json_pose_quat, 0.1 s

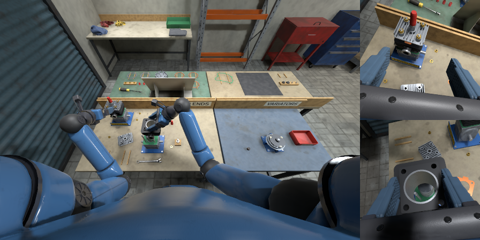R 456 161 295, -1 76 -65, 100 0 0, 68. L 522 437 323, 78 12 -62, 15 -99 0, 94. Base. Head 0 56. Camera 103 0 851, 56 0 -83, 0 -100 0
{"right": {"position": [0.456, 0.161, 0.295], "rotation": [0.300, -0.640, -0.642, -0.296], "gripper": 0.068}, "left": {"position": [0.522, 0.437, 0.323], "rotation": [0.033, -0.897, -0.070, -0.435], "gripper": 0.094}, "base": [0.000, 0.000, 0.000], "head": [0.000, 0.977]}

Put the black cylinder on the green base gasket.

{"right": {"position": [0.455, 0.192, 0.294], "rotation": [0.302, -0.640, -0.641, -0.298], "gripper": 0.058}, "left": {"position": [0.521, 0.437, 0.323], "rotation": [0.032, -0.897, -0.070, -0.436]}, "head": [-0.001, 0.976]}
